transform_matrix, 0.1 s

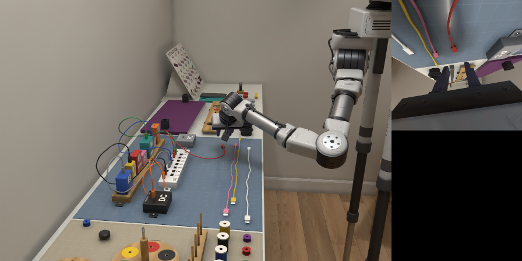R 672 -39 827, 17 -67 -73, 97 23 2, 35. Base. Camera 552 1435 1381, 15 -93 -34, -99 -15 -2
matrix: -0.155 0.973 0.173 0.672 0.709 0.231 -0.667 -0.039 -0.688 0.019 -0.725 0.827; gripper: 0.035
base: 0.000 0.000 0.000

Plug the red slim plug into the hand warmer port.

matrix: -0.173 0.969 0.178 0.672 0.691 0.248 -0.679 -0.041 -0.702 0.005 -0.712 0.818
